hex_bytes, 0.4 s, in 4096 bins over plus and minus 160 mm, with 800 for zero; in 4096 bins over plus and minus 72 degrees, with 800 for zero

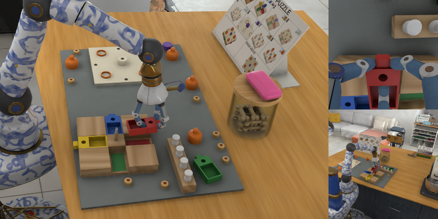R 62 1062 1205, 12 99 -6, -31 -3 -95, 34, tips 0 -22 145, 19 9 144, -27 17 147. Base. Camera 1152, 6 64 77, 100 -9 0

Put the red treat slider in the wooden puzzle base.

7FF8DE8C77F380A829DCC8007D880E82581081A7D981C80E800800800
